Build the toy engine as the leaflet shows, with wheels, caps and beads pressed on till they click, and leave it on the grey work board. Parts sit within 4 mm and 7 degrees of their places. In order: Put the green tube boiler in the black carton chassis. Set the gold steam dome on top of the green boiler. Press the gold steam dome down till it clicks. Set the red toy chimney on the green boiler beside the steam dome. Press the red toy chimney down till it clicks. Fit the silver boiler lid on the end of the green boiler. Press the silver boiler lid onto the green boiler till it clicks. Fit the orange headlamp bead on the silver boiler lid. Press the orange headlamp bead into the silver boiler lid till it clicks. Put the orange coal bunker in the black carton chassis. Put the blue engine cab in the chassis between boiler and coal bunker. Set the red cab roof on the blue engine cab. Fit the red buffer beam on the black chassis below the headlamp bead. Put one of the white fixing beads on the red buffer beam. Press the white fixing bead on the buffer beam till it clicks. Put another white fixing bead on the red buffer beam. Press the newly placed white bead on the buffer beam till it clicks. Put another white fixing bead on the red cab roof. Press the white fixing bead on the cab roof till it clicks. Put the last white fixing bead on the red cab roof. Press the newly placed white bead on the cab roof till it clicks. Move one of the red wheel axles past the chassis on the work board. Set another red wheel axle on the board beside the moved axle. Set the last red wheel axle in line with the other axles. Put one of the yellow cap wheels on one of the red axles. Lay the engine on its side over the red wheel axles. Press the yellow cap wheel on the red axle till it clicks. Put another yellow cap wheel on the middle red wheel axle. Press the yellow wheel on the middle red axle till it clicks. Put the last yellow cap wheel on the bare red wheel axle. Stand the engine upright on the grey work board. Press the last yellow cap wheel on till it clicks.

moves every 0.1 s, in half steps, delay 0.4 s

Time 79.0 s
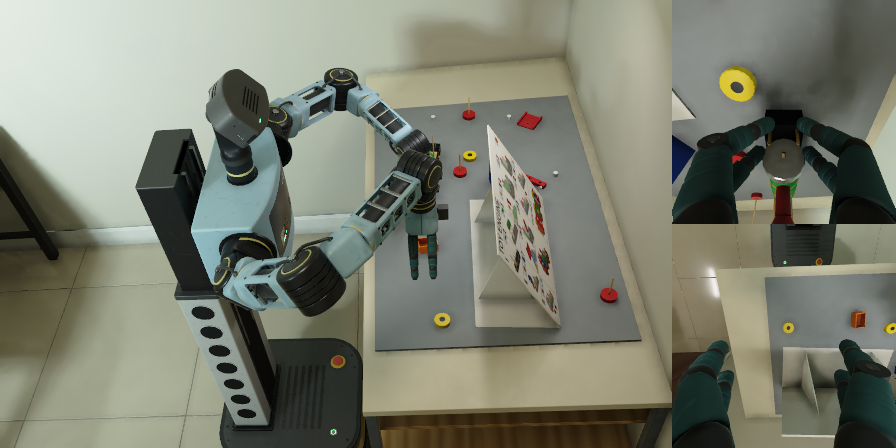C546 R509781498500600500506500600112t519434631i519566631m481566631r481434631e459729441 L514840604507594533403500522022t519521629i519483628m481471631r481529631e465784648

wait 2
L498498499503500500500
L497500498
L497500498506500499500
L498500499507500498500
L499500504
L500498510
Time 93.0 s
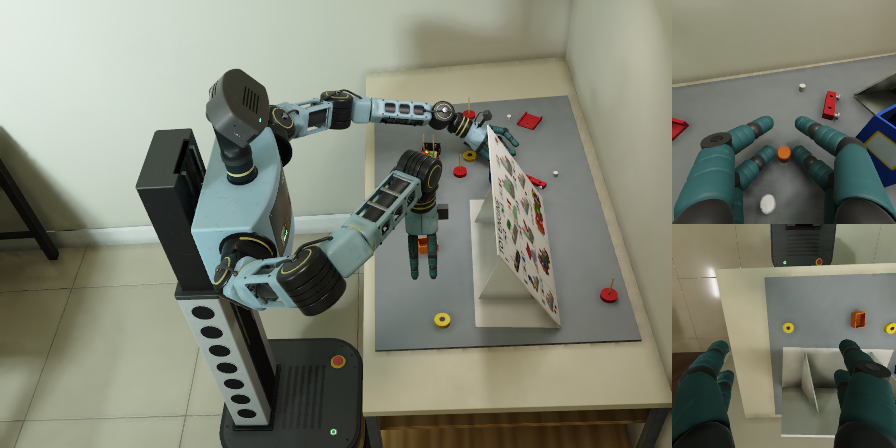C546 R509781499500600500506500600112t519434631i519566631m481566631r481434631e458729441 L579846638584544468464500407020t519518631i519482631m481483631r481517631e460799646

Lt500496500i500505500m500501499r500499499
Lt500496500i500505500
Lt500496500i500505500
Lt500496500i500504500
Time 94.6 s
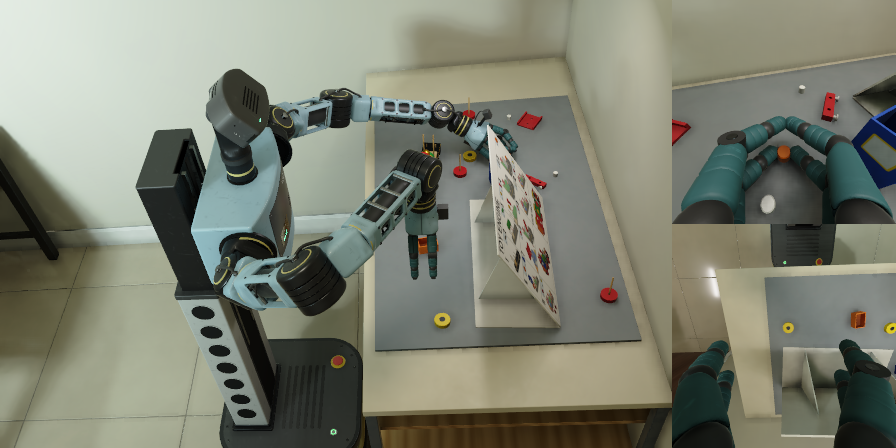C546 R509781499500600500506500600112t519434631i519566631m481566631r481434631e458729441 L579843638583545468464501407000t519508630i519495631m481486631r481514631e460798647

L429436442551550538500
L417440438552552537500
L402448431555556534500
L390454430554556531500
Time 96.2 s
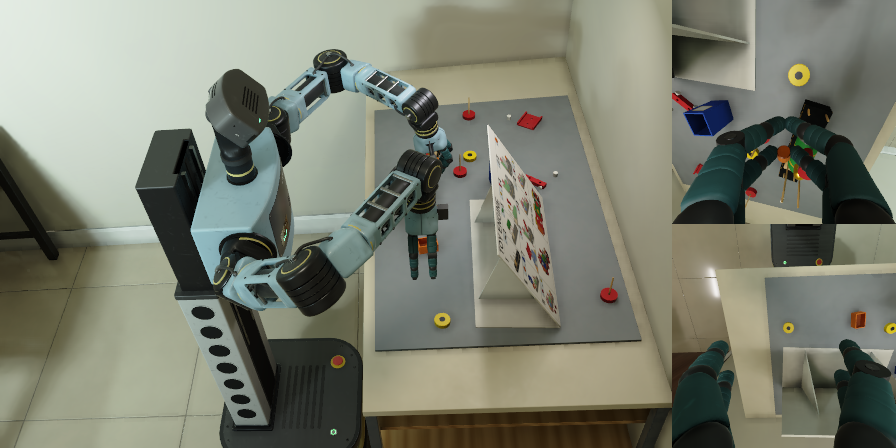C546 R509781498500600500506500600112t519434631i519566631m481566631r481434631e459729441 L523822604516598513401516502000t519508630i519494630m481486631r481514631e462772652

L496522502
hold
hold
L498500499
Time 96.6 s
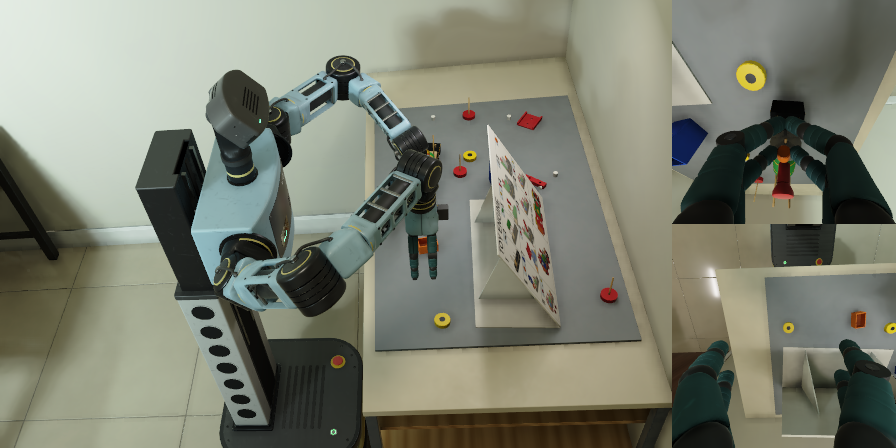C546 R509781498500600500506500600112t519434631i519566631m481566631r481434631e458730441 L514833603511592538402503520000t519508630i519494630m481486631r481514631e469775647

hold
hold
hold
hold
hold
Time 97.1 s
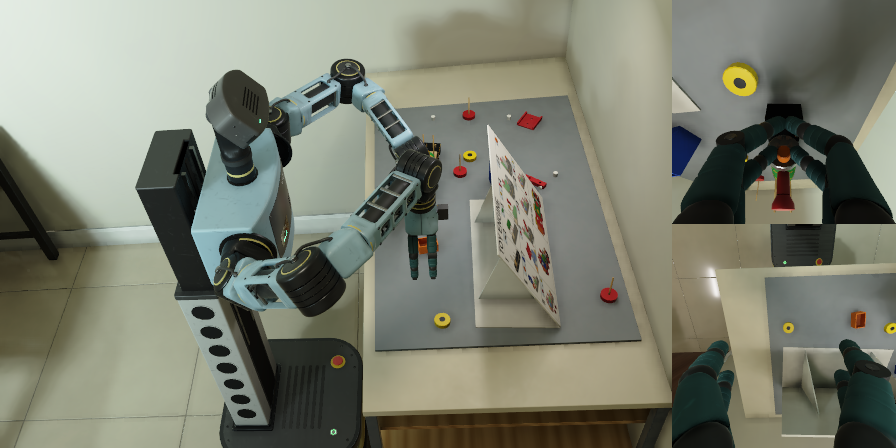C546 R509781498500600500506500600112t519434631i519566631m481566631r481434631e458730441 L514836603510590542402500522000t519508630i519494630m481486631r481514631e470776645

hold
L498500499
L498506499
L498510499
L497516500
L499516502
L499512504
L501506508
L500502510
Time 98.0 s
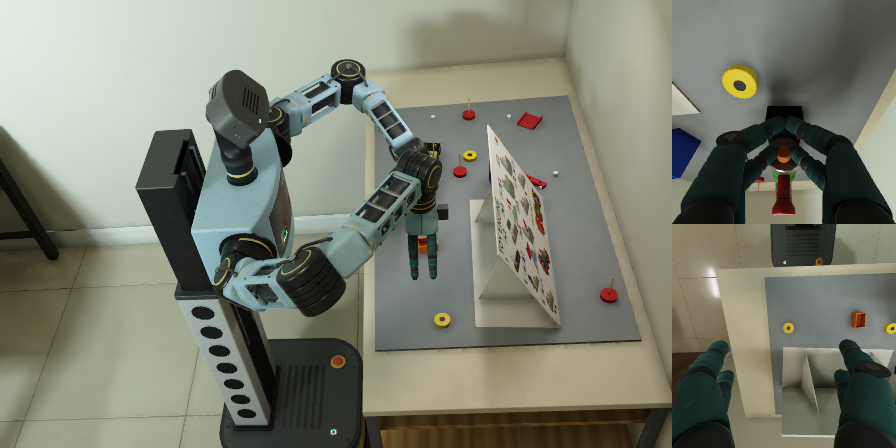C546 R509781498500600500506500600112t519434631i519566631m481566631r481434631e458730441 L514838603510590542402500522000t519508630i519494630m481486631r481514631e471776645

L500500510
hold
hold
L499498502
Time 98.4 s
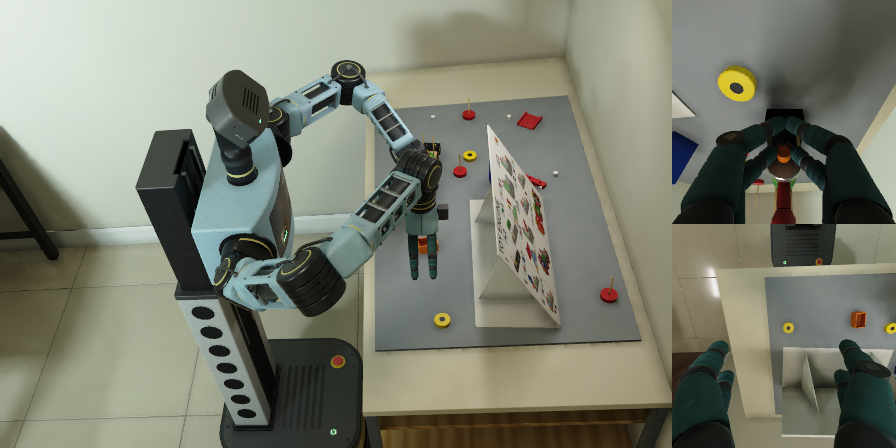C546 R509781498500600500506500600112t519434631i519566631m481566631r481434631e458730441 L514840604510590542402500522000t519508630i519494630m481486631r481514631e470777645

hold
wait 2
Lt500499500i500503499
Lt500501500i500499500m500503499r500497499
Lt500507501i500492501m500498500r500502500
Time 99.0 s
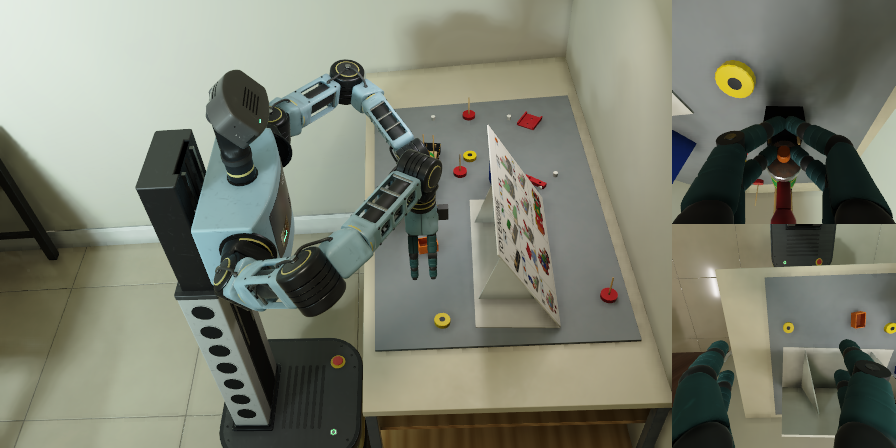C546 R509781498500600500506500600112t519434631i519566631m481566631r481434631e458730441 L515840605510590542402500522000t519508630i519494630m481486631r481514631e470777646

Lt500511501i500487501m500495500r500505500
Li500488501m500495500r500505500
Lt500506500m500496500r500504500
Li500496500
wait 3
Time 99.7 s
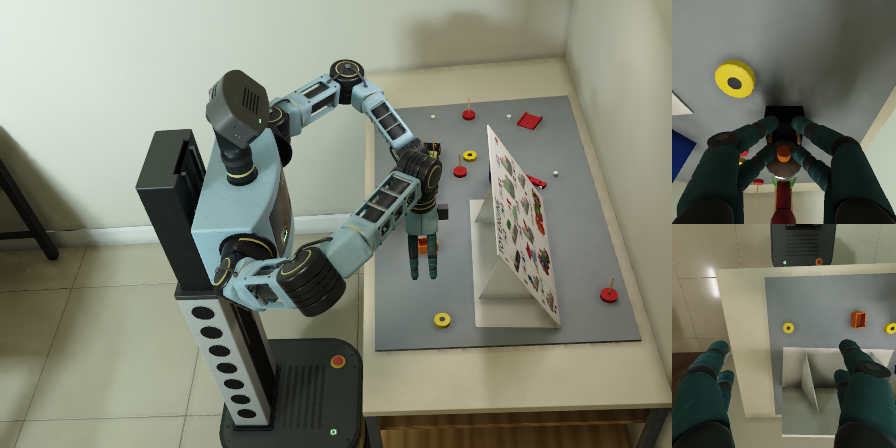C546 R509781498500600500506500600112t519434631i519566631m481566631r481434631e458730441 L515840605510590542402500522016t519517631i519485631m481482631r481518631e470777646

L498490499
L498480499
L497460500500496500500
L499440502499492502500t500506500i500494500m500495500r500505500
L498424506494478501500t500518500i500482500m500483500r500517500
L500414510490464500500t500529500i500471500m500471500r500529500
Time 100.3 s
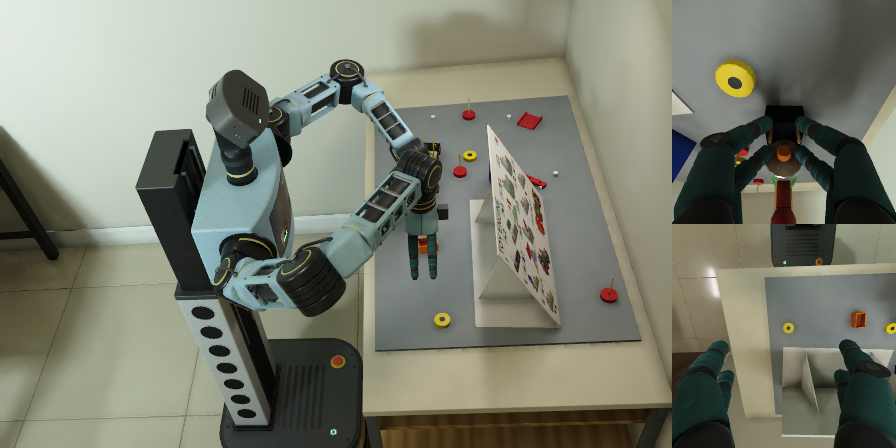C546 R509781498500600500506500600112t519434631i519566631m481566631r481434631e458730441 L515839605510590542402500522022t519519631i519481631m481480631r481520631e470777646

L500420517484448501500t500536500i500463500m500463500r500537500e494464508
Re502496501 L500428523483438500500t500528499i500469499m500469499r500531499e490464510
L500444530481430498500t500517499r500520499
L498456533480426497500
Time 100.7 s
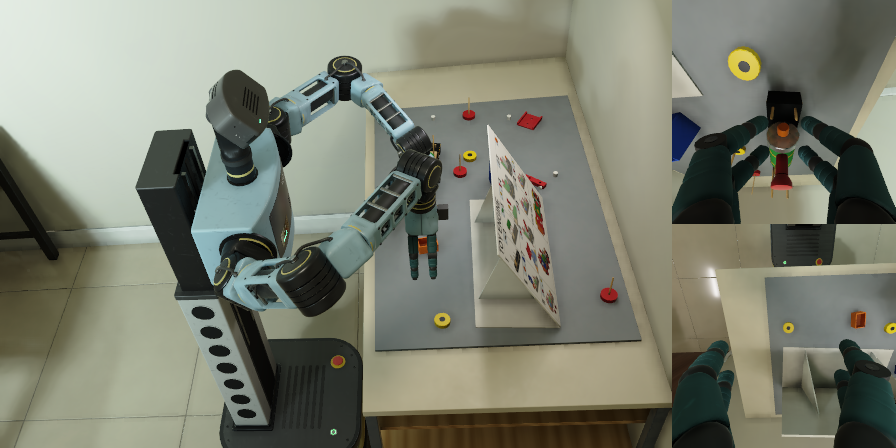C546 R509781498500600500506500600112t519434631i519566631m481566631r481434631e458730441 L515830605507591541401500515041t519529631i519472632m481472632r481528631e469774646

L498468536479426494500
L498476536480426493500i500499500
L498486536483428490500
L496494535484428488500
